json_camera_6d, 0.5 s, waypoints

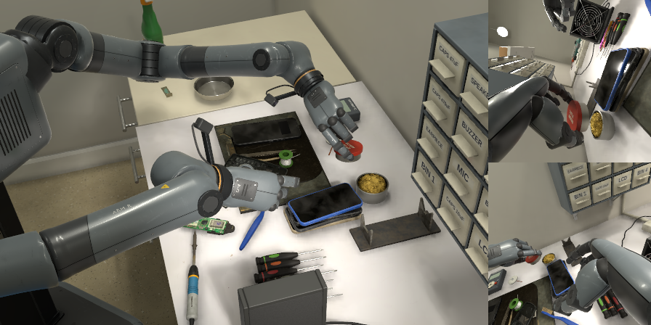R 47 33 1145, 24 -1 97, 94 27 -23, 47, tips 17 3 124, 27 89 125, 6 44 75, -13 40 66. L 214 -35 1290, 66 68 30, -2 -38 92, 34, tips 16 -12 124, 26 -79 125, 6 -45 64, -14 -43 57. Camera 947, -6 -75 -66
{"right": {"position": [0.047, 0.033, 1.145], "rotation": [0.255, -0.964, -0.078, 0.936, 0.267, -0.231], "gripper": 0.047, "thumb": [0.017, 0.003, 0.124], "index": [0.027, 0.089, 0.125], "middle": [0.006, 0.044, 0.075], "ring": [-0.013, 0.040, 0.066]}, "left": {"position": [0.214, -0.035, 1.290], "rotation": [-0.747, 0.620, 0.241, -0.021, -0.383, 0.923], "gripper": 0.034, "thumb": [0.016, -0.012, 0.124], "index": [0.026, -0.079, 0.125], "middle": [0.006, -0.045, 0.064], "ring": [-0.014, -0.043, 0.057]}}

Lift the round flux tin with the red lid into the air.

{"right": {"position": [0.088, 0.037, 1.157], "rotation": [0.256, -0.964, -0.079, 0.935, 0.267, -0.231], "gripper": 0.046, "thumb": [0.017, 0.004, 0.123], "index": [0.027, 0.089, 0.125], "middle": [0.006, 0.044, 0.075], "ring": [-0.013, 0.040, 0.066]}, "left": {"position": [0.122, -0.013, 1.238], "rotation": [-0.797, 0.555, 0.238, 0.142, -0.211, 0.967], "gripper": 0.019, "thumb": [0.020, -0.033, 0.120], "index": [0.024, -0.057, 0.121], "middle": [0.006, -0.045, 0.064], "ring": [-0.013, -0.043, 0.057]}}
